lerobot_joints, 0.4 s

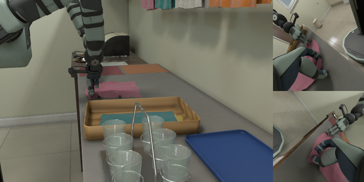R joints 122 18 26 126 -5 3 -86, 353 -34 12, 0 0 -100, 9 100 0, 16, tips 13 30 101, 20 60 104, 5 59 103, -8 34 52. L joints 128 28 7 120 -12 -20 -108, 372 153 12, 0 -1 -100, 9 100 -1, 41, tips 12 -12 104, 20 -66 105, 5 -65 105, -9 -34 55. Torso joints 675. Base. Camera 236 -1071 342, 28 92 -29, 96 -29 0
{"right_j1.pos": 122.0, "right_j2.pos": 17.6, "right_j3.pos": 26.4, "right_j4.pos": 126.1, "right_j5.pos": -5.3, "right_j6.pos": 3.2, "right_j7.pos": -85.9, "right_grip.pos": 20, "right_thumb_x.pos": 13.4, "right_thumb_y.pos": 30.4, "right_thumb_z.pos": 101.4, "right_index_x.pos": 19.6, "right_index_y.pos": 60.1, "right_index_z.pos": 104.2, "right_middle_x.pos": 5.3, "right_middle_y.pos": 58.6, "right_middle_z.pos": 103.2, "right_ring_x.pos": -8.3, "right_ring_y.pos": 34.1, "right_ring_z.pos": 52.5, "left_j1.pos": 128.5, "left_j2.pos": 28.5, "left_j3.pos": 7.2, "left_j4.pos": 120.3, "left_j5.pos": -12.5, "left_j6.pos": -19.8, "left_j7.pos": -108.1, "left_grip.pos": 51, "left_thumb_x.pos": 12.3, "left_thumb_y.pos": -11.9, "left_thumb_z.pos": 104.4, "left_index_x.pos": 19.7, "left_index_y.pos": -65.9, "left_index_z.pos": 105.0, "left_middle_x.pos": 5.2, "left_middle_y.pos": -65.5, "left_middle_z.pos": 105.1, "left_ring_x.pos": -8.7, "left_ring_y.pos": -33.7, "left_ring_z.pos": 55.3, "t1.pos": 675.0, "forward.pos": 0.0, "left.pos": 0.0, "turn_left.pos": 0.0}

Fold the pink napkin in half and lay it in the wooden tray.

{"right_j1.pos": 121.9, "right_j2.pos": 17.5, "right_j3.pos": 26.4, "right_j4.pos": 125.9, "right_j5.pos": -5.1, "right_j6.pos": 3.2, "right_j7.pos": -85.8, "right_grip.pos": 43, "right_thumb_x.pos": 12.3, "right_thumb_y.pos": 15.6, "right_thumb_z.pos": 105.0, "right_index_x.pos": 19.7, "right_index_y.pos": 64.0, "right_index_z.pos": 105.5, "right_middle_x.pos": 5.3, "right_middle_y.pos": 62.5, "right_middle_z.pos": 105.4, "right_ring_x.pos": -8.3, "right_ring_y.pos": 34.0, "right_ring_z.pos": 55.3, "left_j1.pos": 128.4, "left_j2.pos": 28.6, "left_j3.pos": 7.0, "left_j4.pos": 120.1, "left_j5.pos": -12.5, "left_j6.pos": -20.0, "left_j7.pos": -108.2, "left_grip.pos": 50, "left_thumb_x.pos": 12.3, "left_thumb_y.pos": -12.6, "left_thumb_z.pos": 104.4, "left_index_x.pos": 19.6, "left_index_y.pos": -66.3, "left_index_z.pos": 104.9, "left_middle_x.pos": 5.2, "left_middle_y.pos": -64.6, "left_middle_z.pos": 105.0, "left_ring_x.pos": -8.7, "left_ring_y.pos": -33.7, "left_ring_z.pos": 55.5, "t1.pos": 674.9, "forward.pos": 0.0, "left.pos": 0.0, "turn_left.pos": 0.0}
